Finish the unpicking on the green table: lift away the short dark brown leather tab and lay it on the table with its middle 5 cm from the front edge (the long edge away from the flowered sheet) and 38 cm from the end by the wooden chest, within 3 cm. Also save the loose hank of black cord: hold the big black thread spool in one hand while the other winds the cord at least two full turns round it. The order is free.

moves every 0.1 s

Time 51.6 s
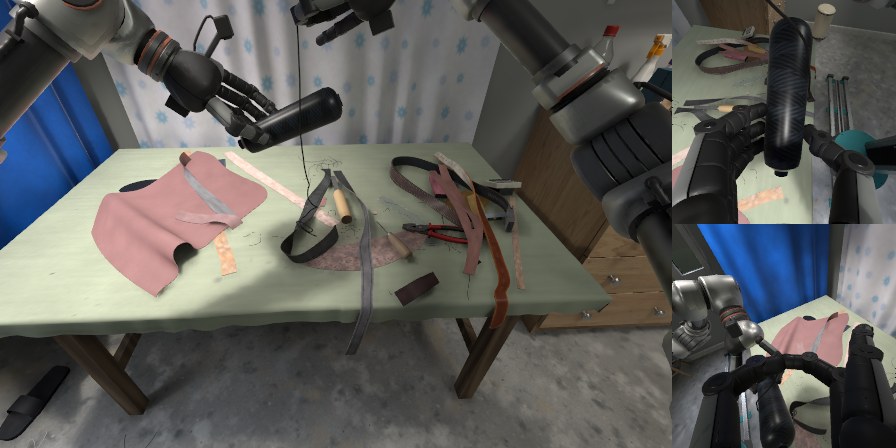C537 R486513383409538519527516595000t500493628i523584643m500504631r477589640e589545333 L471548367575566510514500401039t500529644i523474646m500472647r477475646e389551297 E488538

R498536535 L500479500e504483501
R499538531 L500479500
R501543523 L500481500
R503547516 L500483500
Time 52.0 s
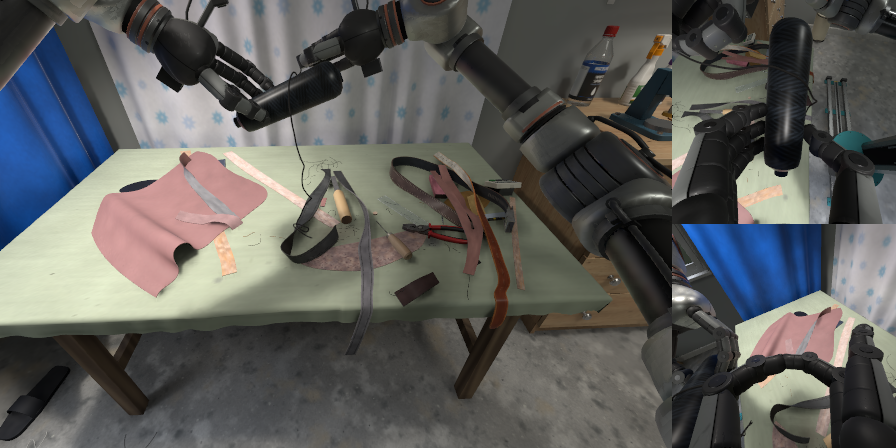C537 R485533399409537519527516595000t500493628i523584643m500504631r477589640e585555335 L471539367575566510514500401039t500529644i523474646m500472647r477475646e392545298 E488538

R504549510 L501484499
R505550506 L501486498
R506550502 L500488497
R507550499 L499490497
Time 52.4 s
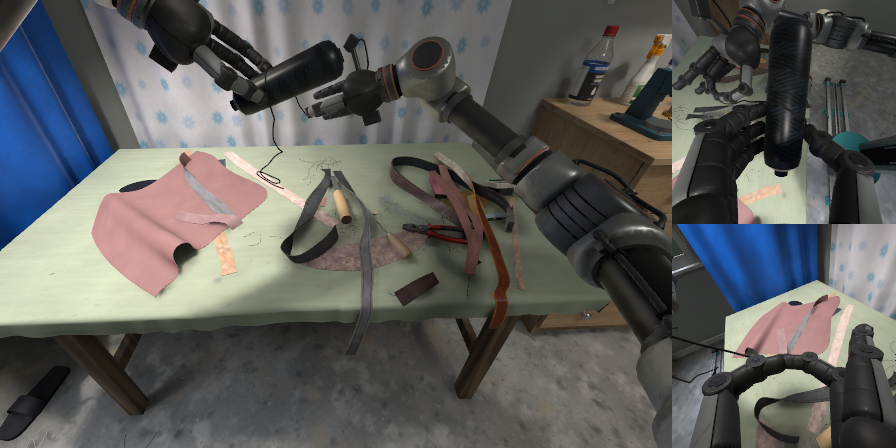C537 R487556402409537520527516595000t500493628i523584643m500504631r477589640e589569333 L471532367575566510513500401039t500529644i523474646m500472647r477475646e393541298 E488538

R509550494 L499490497
R511549490 L500490498
R512546487 L501491498
R513544485e521523485 L501491497
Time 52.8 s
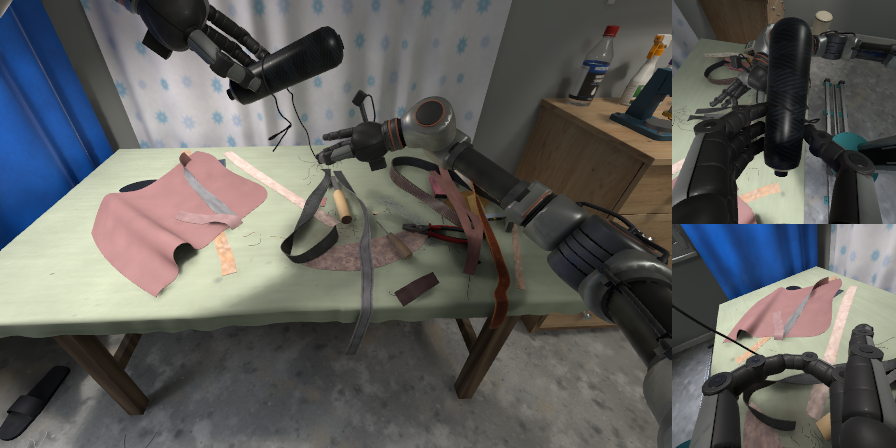C537 R491575399409537520528516595000t500493628i523584643m500504631r477589640e597583328 L471529366575565510514500401039t500529644i523474646m500472647r477475646e394539298 E488538

R513542487 L500492497
R512537491 L499493498
R507523495
L500499500
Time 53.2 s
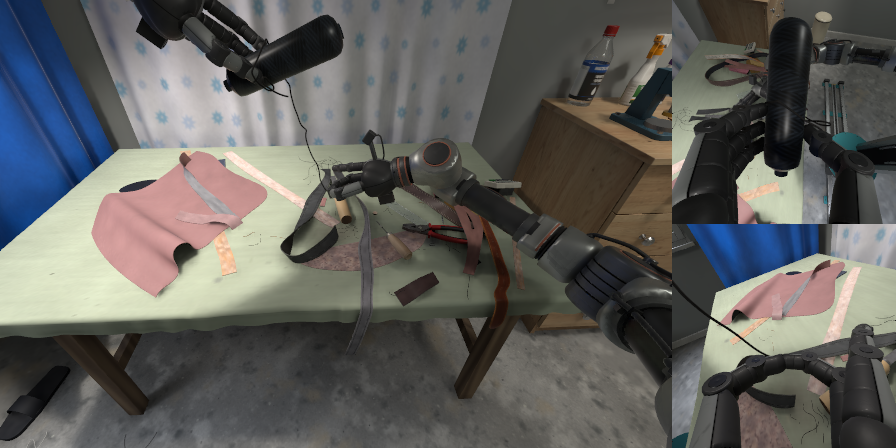C537 R496592394409537520527516595000t500493628i523584643m500504631r477589640e603590322 L471526365575566510514500401039t500529644i523474646m500472647r477475646e394537297 E488538

hold
hold
R500500500
hold
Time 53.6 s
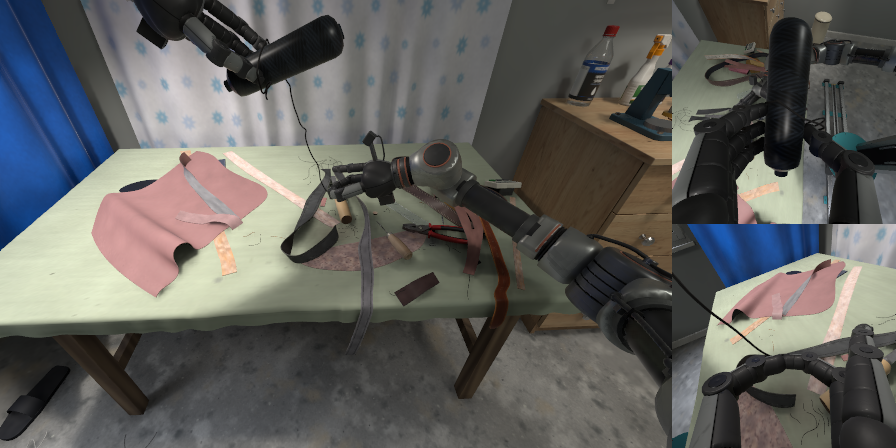C537 R496593394409537520527516595000t500493628i523584643m500504631r477589640e603590322 L471526365575566510514500401039t500529644i523474646m500472647r477475646e394537298 E488538

hold
hold
hold
hold
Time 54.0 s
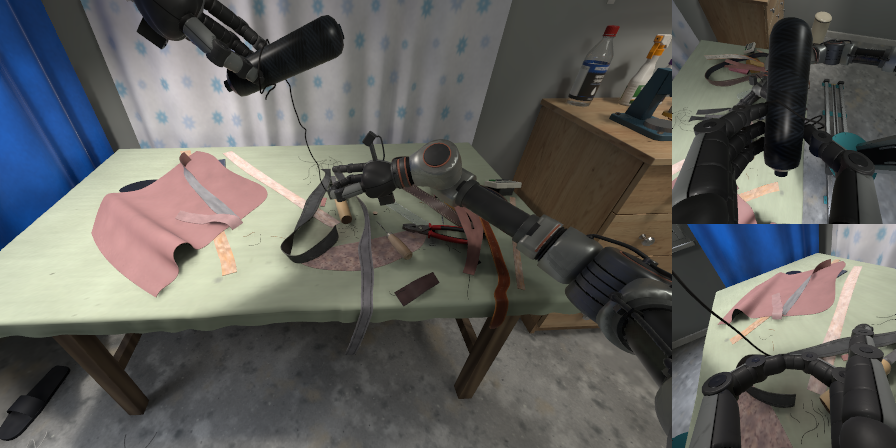C537 R496593394409537520527516595000t500493628i523584643m500504631r477589640e603590322 L471526365575566510514500401039t500529644i523474646m500472647r477475646e394537298 E488538

hold
R517497490 L500500503
R533494479 L500500506
R538492471 L501501506
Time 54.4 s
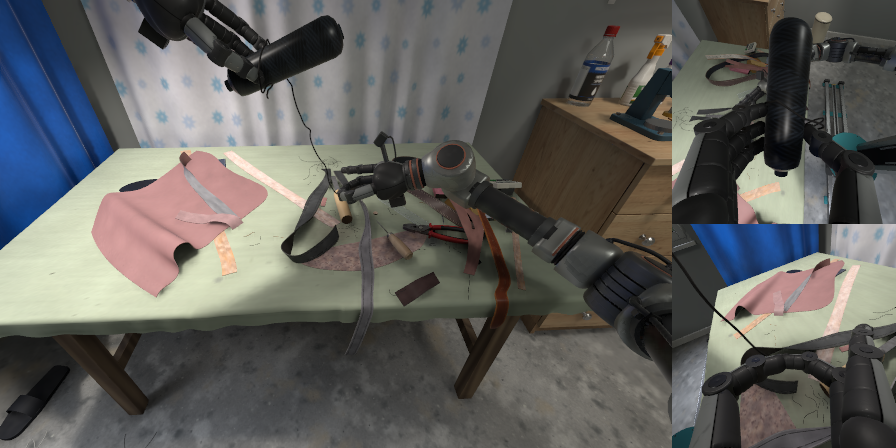C537 R504592389410538520528515595000t500493628i523584643m500504631r477589640e611590318 L471526366575565510513500401039t500529644i523474646m500472647r477475646e396537298 E488538

R535490466 L500502507
R528488460 L498505508
R523486456 L499506509
R518482454e534483472 L500508509
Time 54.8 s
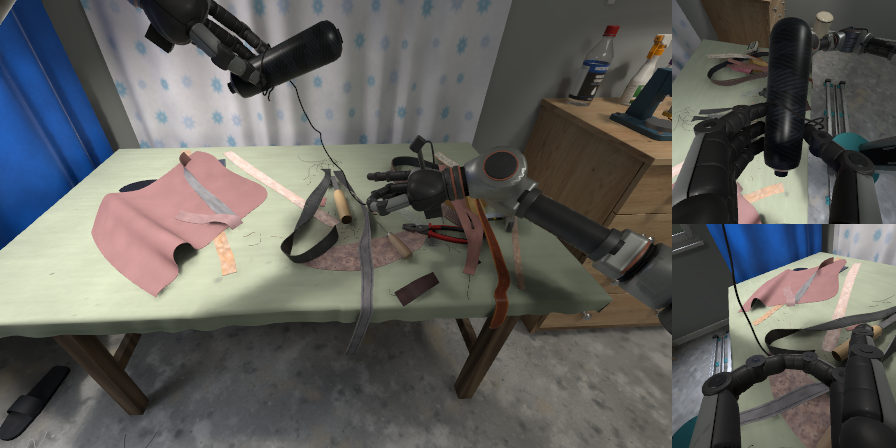C537 R517586373410537521528515595000t500493628i523584643m500504631r477589640e628586305 L471528370575565510514500401039t500529644i523474646m500472647r477475646e398537299 E488538

R513479454e529479475 L500509509
R506475455e523479479 L499511509
R499472456 L499512509
R494469459 L499513510
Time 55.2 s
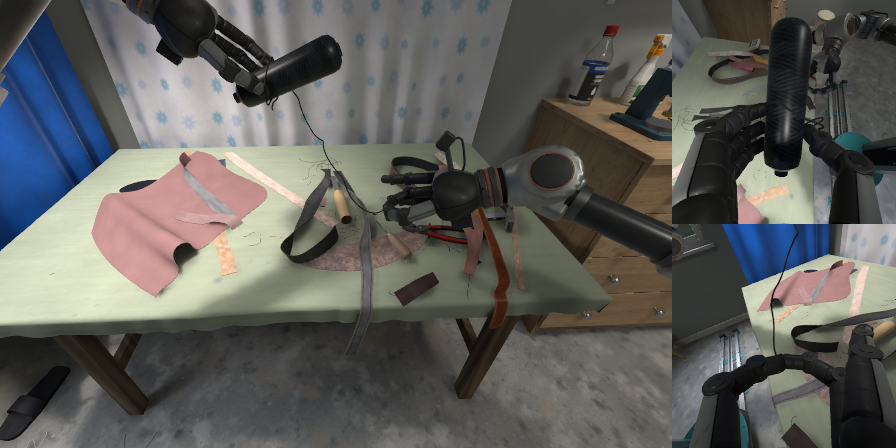C537 R520576353410538521528515595000t500493628i523584643m500504631r477589640e639577296 L471533374575565510513500401039t500529644i523474646m500472647r477475646e399539300 E488538

R491464463 L499514510
R488460468 L500516509
R485459472 L500516508
R482458476 L499516506
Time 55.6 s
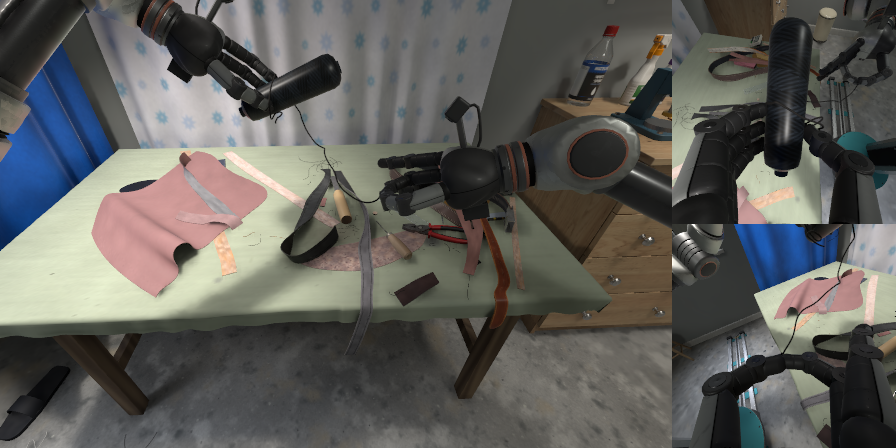C537 R515559338410537520528516595000t500493628i523584643m500504631r477589640e639569298 L471540378575566510513500401039t500529644i523474646m500472647r477475646e401543302 E488538

R481456480 L499515504501499500500
R478455487e477478530 L499515502
R475456494e472475532 L500515502500500500500e496506499
R473457502 L500515502
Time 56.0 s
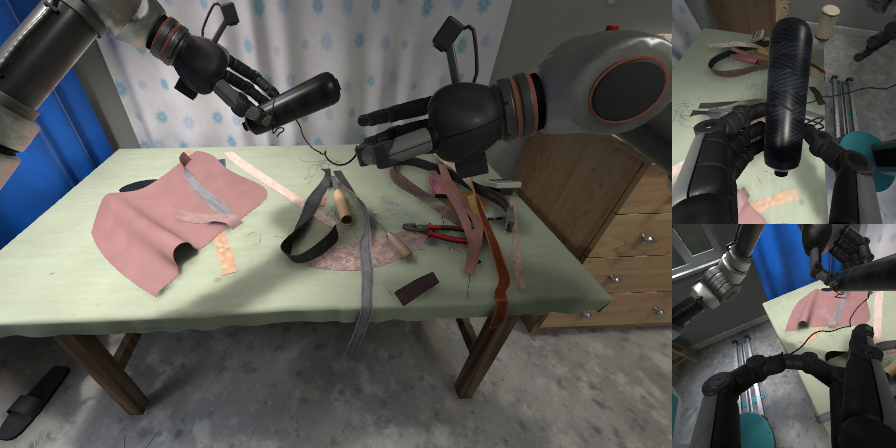C537 R505539332410538520527516595000t500493628i523584643m500504631r477589640e629560311 L471547380575566511514500401039t500529644i523474646m500472647r477475646e399547302 E488538

R472458509 L500515501
R472461517 L499516500
R473464525 L499516498
R474469531 L500518494
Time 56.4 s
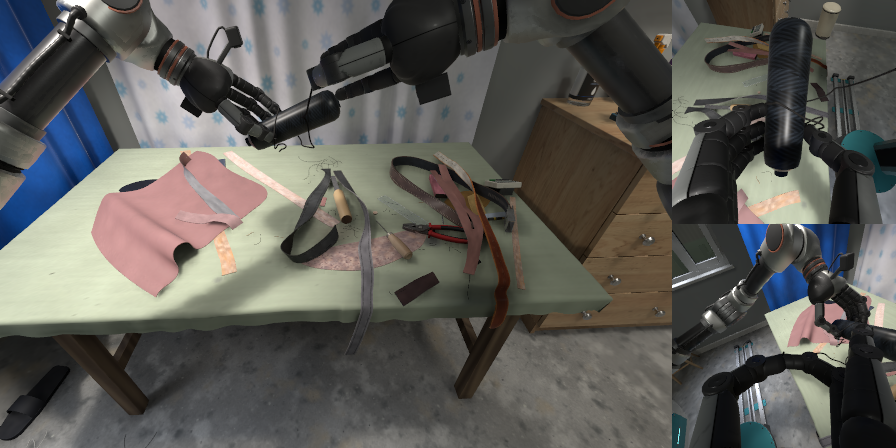C537 R494523337410538519527516595000t500493628i523584643m500504631r477589640e611550324 L471553380575566511514500401039t500529644i523474646m500472647r477475646e397551301 E488538

R475475536 L501519491
R478481542 L500517490
R481487546 L500514490
R484495549 L501511490
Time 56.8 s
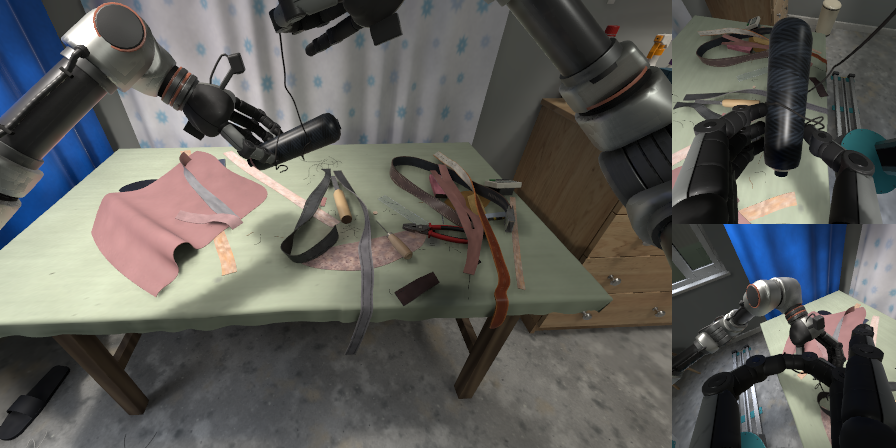C537 R482512357409538519527516595000t500493628i523584643m500504631r477589640e596545331 L471562375575566511514500401039t500529644i523474646m500472647r477475646e392558299 E488538

R488502551 L501508489
R492510551 L500506490
R495517550 L500505490
R499525547 L501504489
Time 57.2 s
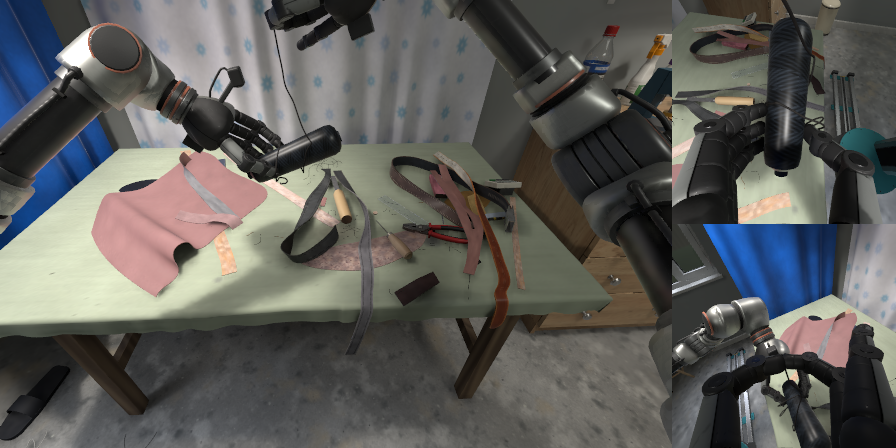C537 R478515379409538519526516595000t500493628i523584643m500504631r477589640e584547334 L471565371575566511514500401039t500529644i523474646m500472647r477475646e388561297 E488538

R503531544 L500503489
R506536539 L501501490
R508540533 L501500490
R511544526 L500499489
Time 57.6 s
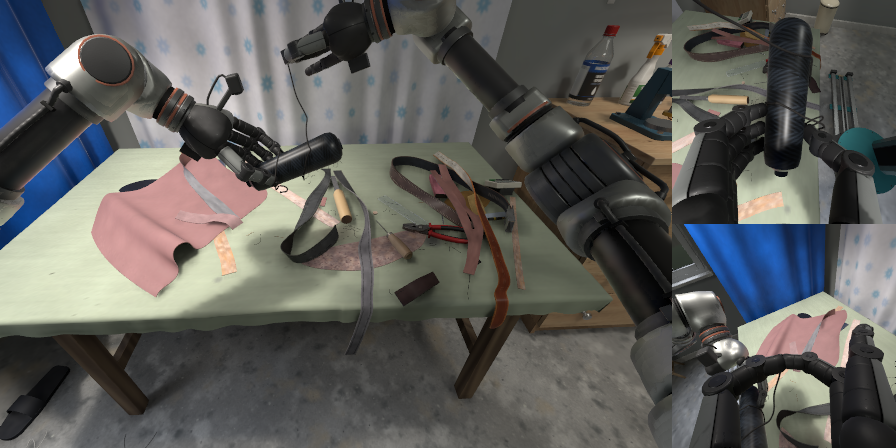C537 R479528394409538519527516595000t500493628i523584643m500504631r477589640e580556336 L472566366575566511514500401039t500529644i523474646m500472647r477475646e385563294 E488538

R513546519 L500498488e491498494
R515548511 L501497490
R516548505 L500496492
R518548499e523529490 L500496496
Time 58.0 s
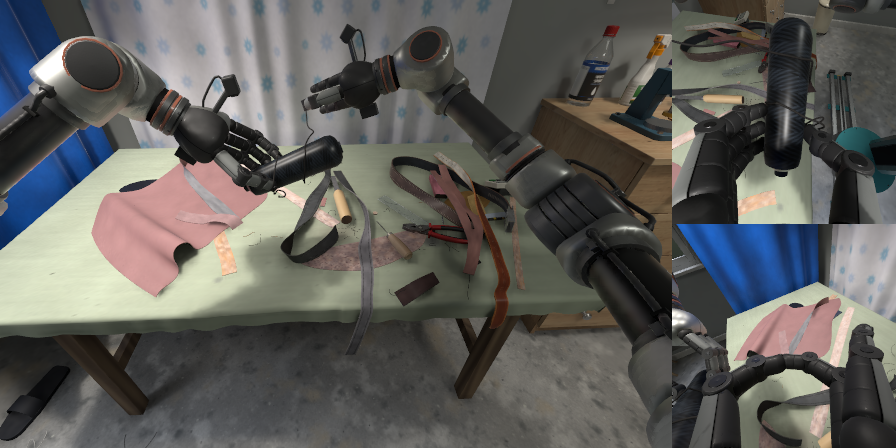C537 R486552402409537520527516595000t500493628i523584643m500504631r477589640e586569334 L472565362575566511514500401039t500529644i523474646m500472647r477475646e382562292 E488538

R518548493 L500496500
R518546485 L499495502
R518542478 L497494504
R517538471 L495495507
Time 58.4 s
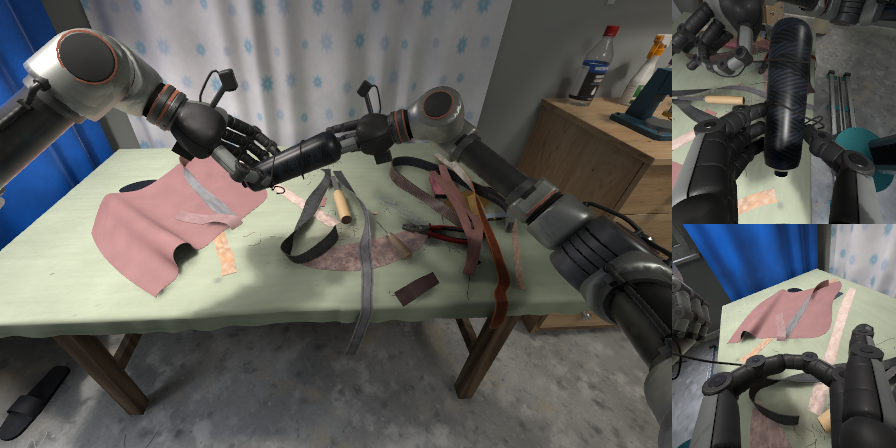C537 R494573396409537520528516595000t500493628i523584643m500504631r477589640e598583327 L471563362575566511514500401039t500529644i523474646m500472647r477475646e382561293 E488538

R514533464 L494497508500498500500
R509525458 L491498512500493500500
R504516457 L488499514500489500500
R501508473 L492500508500492500500
